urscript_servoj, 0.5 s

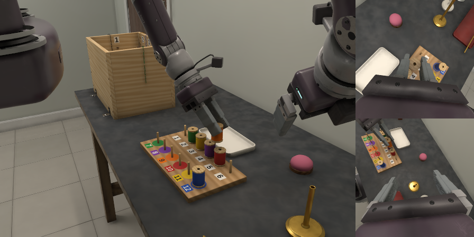R joints 38 46 17 90 62 51 15, 481 -329 243, 39 56 -73, 92 -32 24, 94. L joints -21 39 69 50 113 25 33, 478 -71 114, 31 -55 -78, -87 -50 0, 29. Torso joints 801. Camera 111 -629 441, 38 83 -41, 90 -43 -3
servoj([0.6712, 0.8083, 0.2961, 1.5713, 1.0744, 0.8858, 0.2538]) # right
rq_move(0) # right
servoj([-0.3741, 0.6749, 1.2121, 0.8717, 1.9674, 0.4448, 0.5836]) # left
rq_move(177) # left
set_torso([0.801])

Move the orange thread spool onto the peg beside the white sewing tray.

servoj([0.6720, 0.8092, 0.2958, 1.5703, 1.0739, 0.8857, 0.2539]) # right
servoj([-0.0824, 0.6071, 1.2590, 0.9771, 1.7789, 0.5594, 0.4837]) # left
rq_move(255) # left
